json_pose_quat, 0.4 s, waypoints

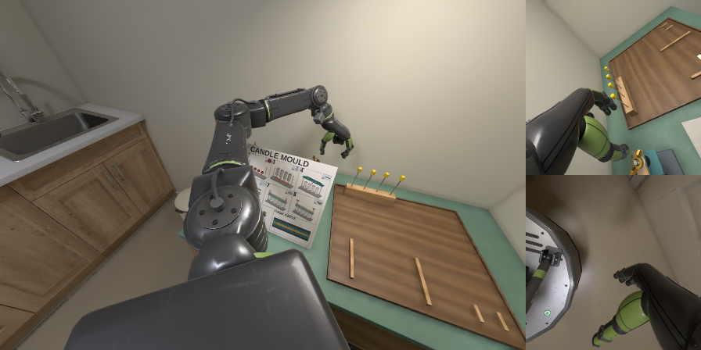R 123 -332 437, -71 23 -67, 61 -28 -74, 96, tips 15 -12 123, 21 106 124, 4 106 125, -13 107 122, -28 104 102. L 471 538 1038, 2 -1 -100, -86 51 -2, 62, tips 15 -8 125, 23 -86 125, 6 -84 125, -10 -40 66, -21 -39 59. Base. Head 73 42. Camera 46 82 1428, 22 71 -67, 96 -29 0
{"right": {"position": [0.123, -0.332, 0.437], "rotation": [0.319, -0.758, -0.510, 0.252], "gripper": 0.096, "thumb": [0.015, -0.012, 0.123], "index": [0.021, 0.106, 0.124], "middle": [0.004, 0.106, 0.125], "ring": [-0.013, 0.107, 0.122], "little": [-0.028, 0.104, 0.102]}, "left": {"position": [0.471, 0.538, 1.038], "rotation": [0.004, -0.497, 0.868, -0.009], "gripper": 0.062, "thumb": [0.015, -0.008, 0.125], "index": [0.023, -0.086, 0.125], "middle": [0.006, -0.084, 0.125], "ring": [-0.010, -0.040, 0.066], "little": [-0.021, -0.039, 0.059]}, "base": [0.000, 0.000, 0.000], "head": [1.273, 0.730]}

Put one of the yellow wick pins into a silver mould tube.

{"left": {"position": [0.523, 0.510, 1.038], "rotation": [0.008, -0.673, 0.740, -0.016], "gripper": 0.038, "thumb": [0.015, -0.021, 0.125], "index": [0.023, -0.073, 0.125], "middle": [0.006, -0.073, 0.125]}}
